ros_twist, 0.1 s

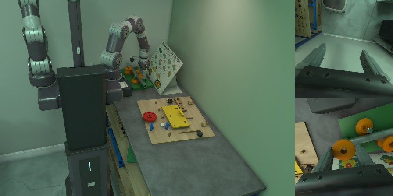R 331 -488 132, -1 0 -100, 100 2 -1, 59. L 387 208 367, 0 0 -100, 0 100 0, 94. Base. Camera -1200 84 1082, 75 -31 -58, -33 -94 8

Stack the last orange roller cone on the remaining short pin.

right_twist: {linear: {x: 0.193, y: 0.077, z: 0.015}, angular: {x: 0.02, y: 0.06, z: 0.69}}
right_gripper: {position: 0.049}
left_twist: {linear: {x: 0.002, y: 0.004, z: -0.001}, angular: {x: 0.00, y: 0.00, z: 0.00}}
left_gripper: {position: 0.094}
cmd_vel: {linear: {x: 0.000, y: 0.000}, angular: {z: 0.00}}
